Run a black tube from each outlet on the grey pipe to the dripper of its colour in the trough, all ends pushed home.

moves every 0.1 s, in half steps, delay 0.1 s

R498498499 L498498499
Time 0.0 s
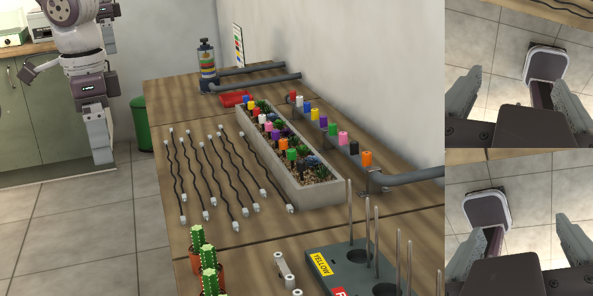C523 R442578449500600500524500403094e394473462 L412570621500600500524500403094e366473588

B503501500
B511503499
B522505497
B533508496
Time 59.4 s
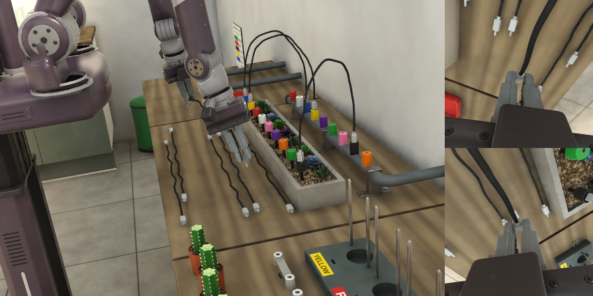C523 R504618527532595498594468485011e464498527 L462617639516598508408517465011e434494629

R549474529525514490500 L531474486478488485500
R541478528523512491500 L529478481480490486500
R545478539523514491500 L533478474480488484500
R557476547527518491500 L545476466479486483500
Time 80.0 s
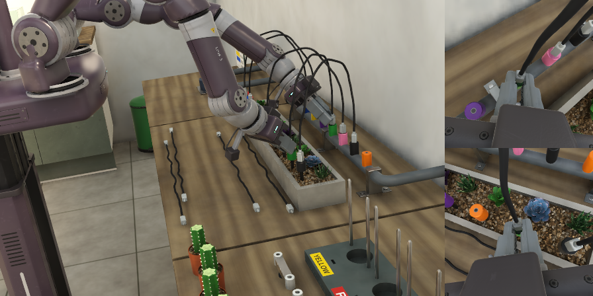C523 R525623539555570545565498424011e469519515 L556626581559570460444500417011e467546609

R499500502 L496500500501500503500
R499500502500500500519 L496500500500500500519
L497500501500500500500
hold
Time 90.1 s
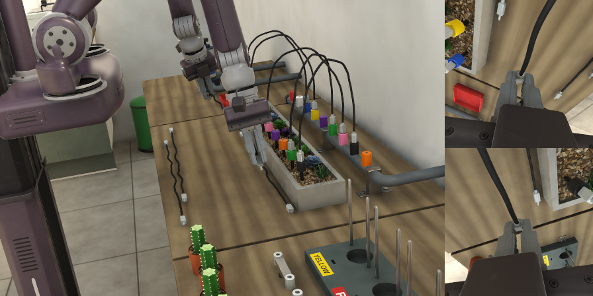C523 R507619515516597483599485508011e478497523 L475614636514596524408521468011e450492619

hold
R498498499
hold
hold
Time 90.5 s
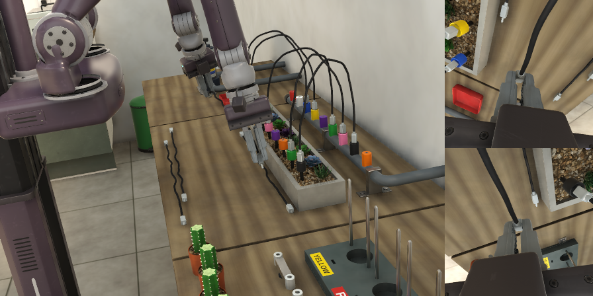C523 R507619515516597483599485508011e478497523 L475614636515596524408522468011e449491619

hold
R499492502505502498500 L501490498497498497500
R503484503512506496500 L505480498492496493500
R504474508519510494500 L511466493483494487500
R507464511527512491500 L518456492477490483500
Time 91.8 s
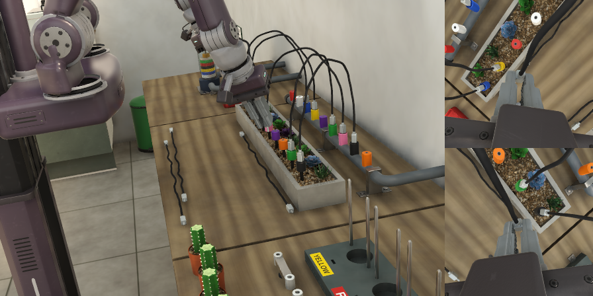C523 R513601532538589525588473462011e466485515 L498593624543590489430526433011e436483620

R506482558526526493500 L574484457478482485500
R506486558526528493500 L576490458478482485500
R506490560526528493500 L580496457477482487500
R505494562526528495500 L582504458477480487500
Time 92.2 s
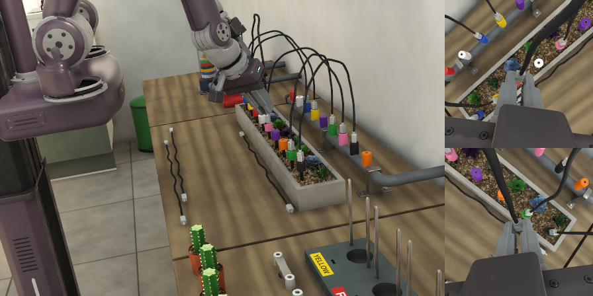C523 R514598543547582532578477442011e463486521 L512592616552584482440520423011e442488618

R507500562523530496500 L582514458478480490500
R506508564523532496500 L584520457478480490500
R504516563522532498500 L586530457480480490500
R504522563522532499500 L586540459480480490500
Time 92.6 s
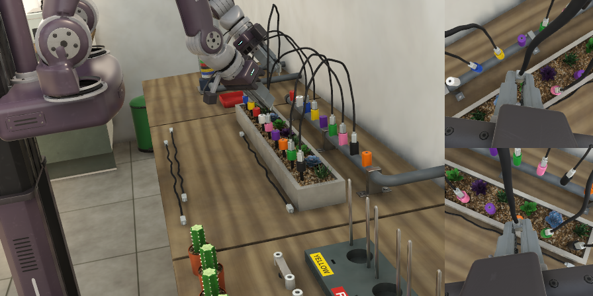C523 R516600557557575533562487423011e463491530 L530596607560577478453511412011e452498615

R505534562522530499500 L580554462481480493500
R506542558519528501500 L575566466483482494500
R505550549513520500500 L565574473487486495500
R505552543508512501500 L555576480493490497500
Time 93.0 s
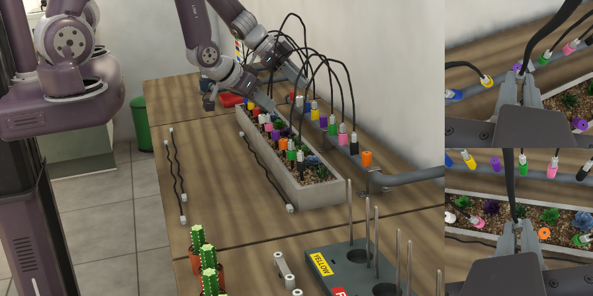C523 R518609569563572531546498411011e466501543 L547609600565572476465501406011e463516611

R504544529504506500500 L536562488
R500530517 L520542492499498497500
R498514506 L505520498
hold
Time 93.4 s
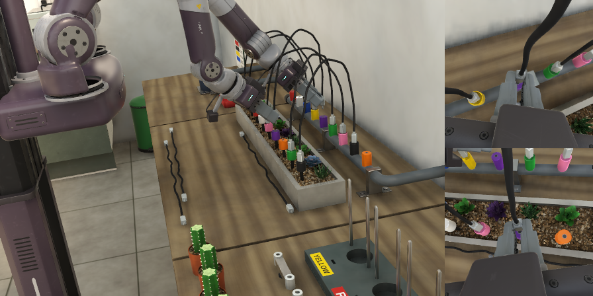C523 R519616574564571531543500410011e468508547 L553619598567571476467499406011e467527610

R496498499 L494500498
hold
hold
hold
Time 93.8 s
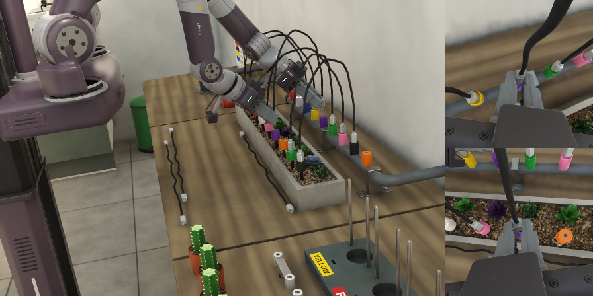C523 R519616574564571531543500410011e468508547 L553619598567571476467500406011e467527610

hold
R498500499 L498502499
R497504501 L498506499
R497510501 L498512499502500501500
R497516501 L497514497
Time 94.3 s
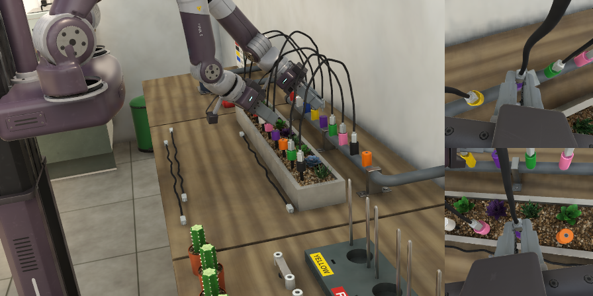C523 R519617574564571531543500410011e469509548 L553621598566571477467500406011e467528610

R497516501 L497514497
R497514501 L496514499
R498510499 L498512499
R498510499 L498508499
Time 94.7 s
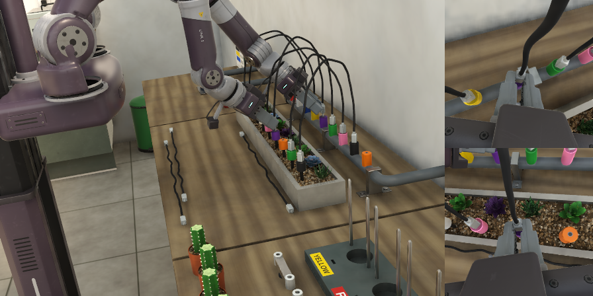C523 R518621574563571531543500410011e470512549 L553624598566571477467500406011e468531610

R500508500 L497508501
hold
R500506500 L498508499
hold
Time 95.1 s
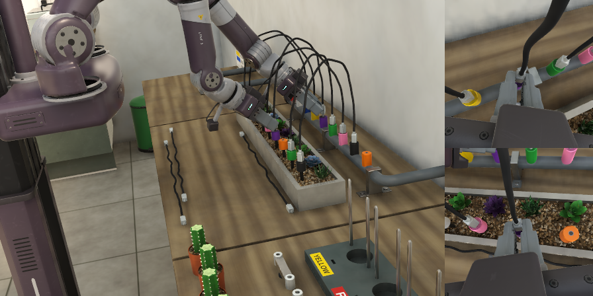C523 R518621574564570531543500410011e470513549 L553624598567571477467500406011e468532610

hold
R500506500 L498508499
R500508500 L498510499
R500512500 L500514500
R502516501499500504500 L500518500500500504500
R502522501 L500524500
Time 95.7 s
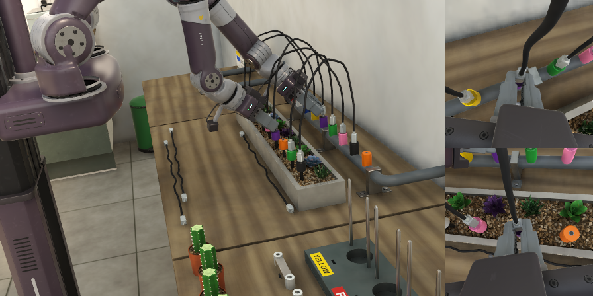C523 R518622574565570531543500410011e470514549 L553625598567571477467500406011e468533610

R504526501 L503530499
R504530501497500507500 L503534499502500507500
R504532501 L503536499
R506534502 L503538499
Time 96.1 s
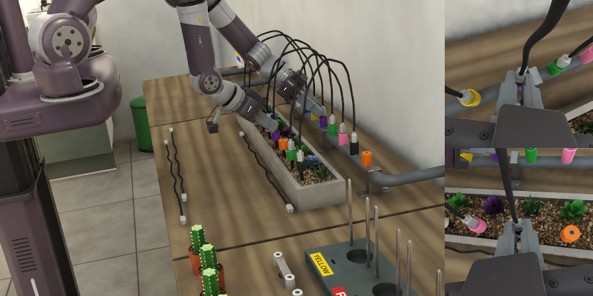C523 R518622574565569530543500410011e471515550 L553625598567571477467500406011e469534610

R506532502 L503536499
hold
hold
hold
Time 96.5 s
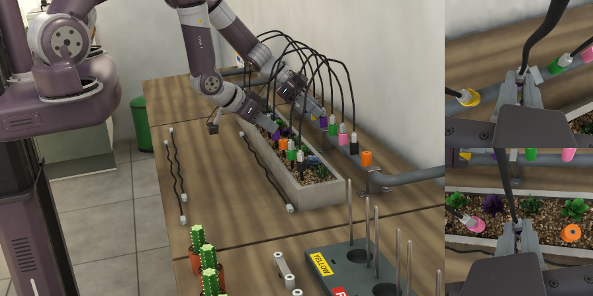C523 R518623574565570531543500410011e471516550 L553626598567570477467500406011e469535610

R502514501498498506500 L500518500500500504500
R500502500499498504500 L498504499
R500500500 L498502499501500503500
R500500500499500502519 L498502499502500501519
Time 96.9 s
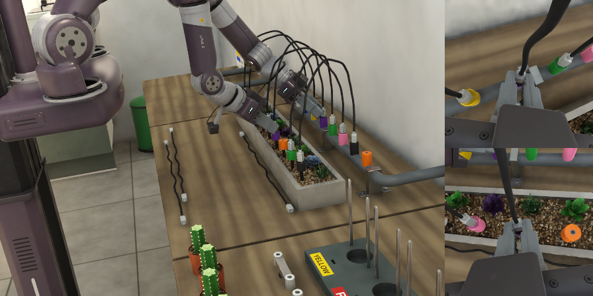C523 R518623574564571531543501410012e470515549 L553626598566571477467500406011e468533610

hold
hold
hold
hold
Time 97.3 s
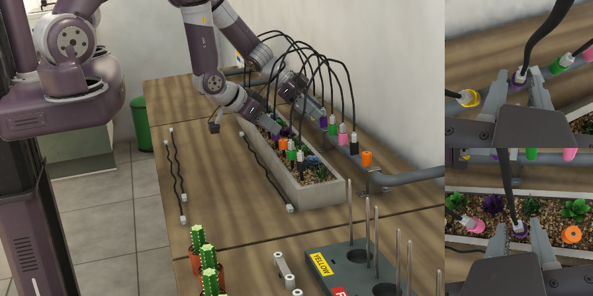C523 R519623574563571531543501410030e470515549 L553627598566571477467500406030e468533610

hold
R496496499 L496496500
R491490497 L490490503
R482482491 L481482506
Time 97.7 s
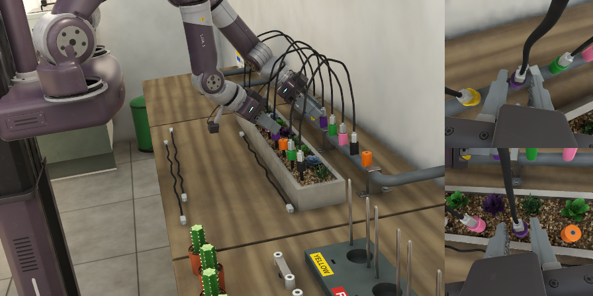C523 R517622574563571531543501410030e470514549 L552625598566571477467500406030e468532610

R470470484497498501500 L469466510502500501500
R459460478495496502500 L458458516504502501500
R457466473486492508500 L454458521511506504500
R460480470480488514500 L455468524516510508500
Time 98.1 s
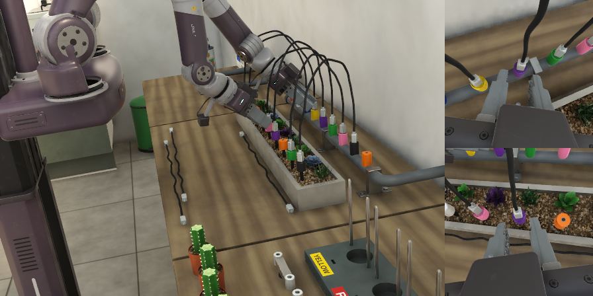C523 R510616570561574529546497411030e466505547 L545618602565573479465504406030e463523612

R465492468474486518500 L458478527522514510500
R465502461471484519500 L457484529524516511500
R465510455470482519500 L453486529526516512500
R462514447469482520512 L445490528525518514512
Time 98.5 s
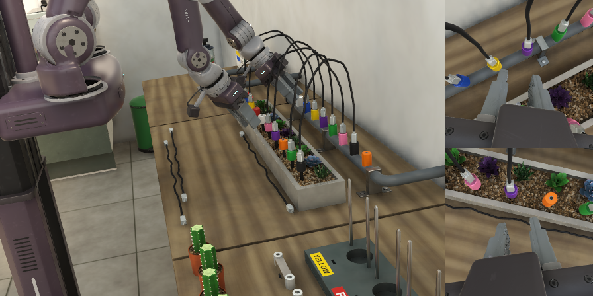C523 R503616562547586520557487419030e464498543 L536615608558580485455516412030e460513613

R461516443471482521500 L439494526527518514500
R460518440471482521500 L438496524527520514500
R458522435469482520500 L435500520526520516500
R459522433470482519500 L430504521527520519500
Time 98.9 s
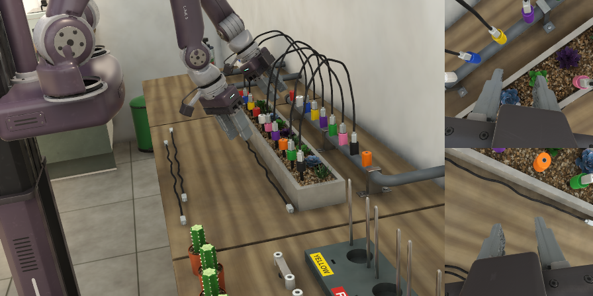C523 R495620550532595506570481431042e466497541 L523614613548588493441526423042e457505613

R457520431470484519500 L428506520527522519500
R456520428470484519500 L428508516527522519500
R457518426471484519500 L427512513528522521500
R459516427471484519500 L427514511528522521500
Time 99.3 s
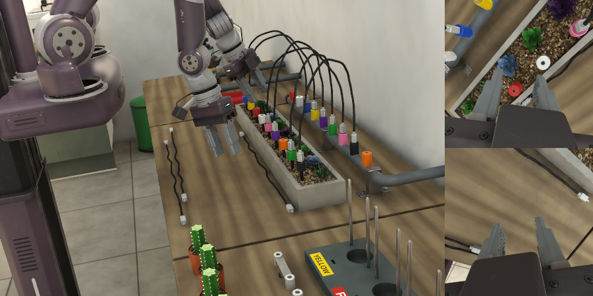C523 R487624535519598489581478445042e472499540 L509615617535593504426531440042e455500612

R460516430471484519500 L431516508528520521500
R459514431472484517500 L433516507528520521500
R461512434472484517500 L433518507530520524500
R462510437473484516500e518518503 L437516504530520522500e522504470
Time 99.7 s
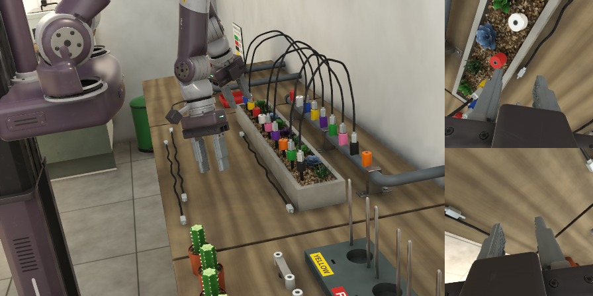C523 R478627520507595470590481461042e478503539 L493619619521595522413528460042e456499607

R463508439473484516500 L439518503528518521500
R464508442473486516500 L444520502528518521500
R466508447475486514500 L448520502528516521500
R473506453478488513500 L455518500527516519500
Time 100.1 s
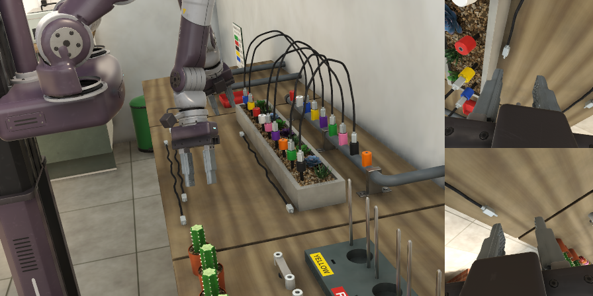C523 R471629508501589454595485474042e482509539 L482624619511591539405521477042e460502600

R479504464483490511500 L466514500520512514500
R487502478489494507500 L478510501512508509500
R493500491 L489504500505504504500
hold
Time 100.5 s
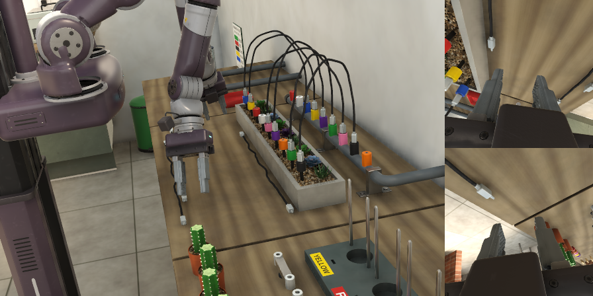C523 R469630504499586448597488478042e484513540 L479625619508589546403517484042e462506595

R497500501498500499500
R498500499
R498498499
B500500501
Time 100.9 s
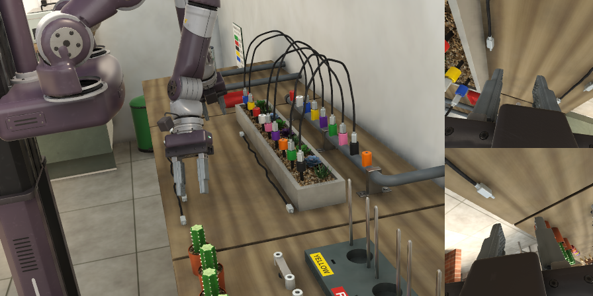C523 R469630504499585448597488478042e484514540 L479625619508589545403517484042e462506595

B496501510
B488501527
B480502545
L491496501501500498500 B476502556
